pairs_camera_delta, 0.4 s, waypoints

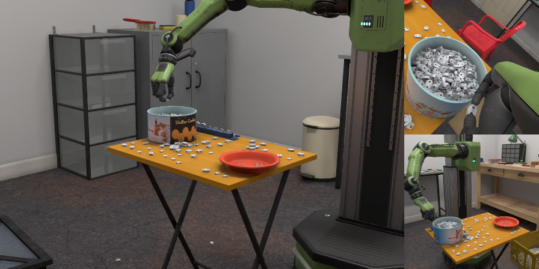R -127 -116 1854, 6 96 28, -42 28 -86, 8, tips 18 30 107, 18 63 108, 7 44 68, -10 41 61. Base. Camera 444, 1 -97 -24

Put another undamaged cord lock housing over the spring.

position x=+0 y=-1 z=-1 rotation rx=+0.1 ry=+0.0 rz=+0.0 grip=-3 thumb thumb_x=+0 thumb_y=+1 thumb_z=-1 index index_x=+0 index_y=-3 index_z=-1 middle middle_x=+0 middle_y=+0 middle_z=+0 ring ring_x=+0 ring_y=+0 ring_z=+0 | base forward=+0 left=+0 turn_left=-8.2
